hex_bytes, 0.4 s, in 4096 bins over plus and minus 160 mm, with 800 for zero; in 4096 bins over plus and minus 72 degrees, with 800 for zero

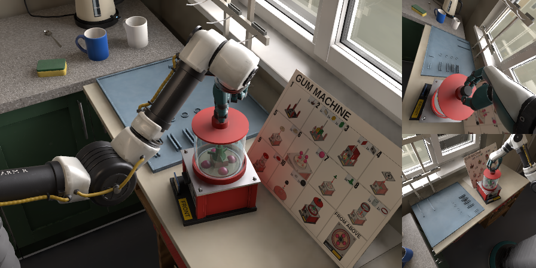R 48 688 857, -2 100 1, 4 -1 100, 25, tips 15 27 125, 24 67 125, 6 66 125, -10 40 63, -21 39 57. Base. Camera 969, 0 66 75, 100 0 0

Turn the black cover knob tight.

8047FB8058037FBC2DE6D8078447E47FF7DB7F38017E37EF8027FE7CC8098017E2800800800
